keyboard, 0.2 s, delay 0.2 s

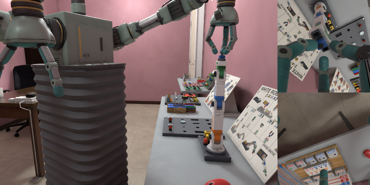R -232 64 427, 0 100 0, 90 0 44, 142, tips 0 -82 147, 71 41 147, -71 41 147. L 311 -18 731, -1 100 6, -99 -2 12, 25, tips 0 20 146, 18 -10 146, -18 -10 146. Base. Camera 413, 0 18 98, 100 2 0

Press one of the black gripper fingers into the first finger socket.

R> w1 L> a14 f17 w43 k1 z3
